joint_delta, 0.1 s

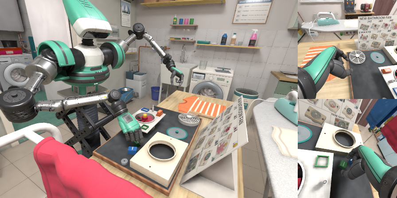R joints 59 55 -69 119 30 -77 92, 508 -162 66, 8 19 -98, 92 -39 0, 30, tips 15 15 124, 15 78 125, 6 43 74, -10 40 66, -22 39 60. L joints -6 132 -13 112 16 14 148, 516 317 216, 10 -57 -81, -98 -18 0, 18, tips 15 -24 125, 15 -70 126, 7 -43 74, -10 -40 66, -21 -39 60. Torso joints 236. Base. Camera 813 -636 498, -43 82 -38, 87 48 5

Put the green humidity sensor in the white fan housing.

R497496497495494503501499t501501500i500499500m500500500r500500500l500500500 L500500500500500500500499t501500500i500500500m500500500r500500500l500500500 B500500500
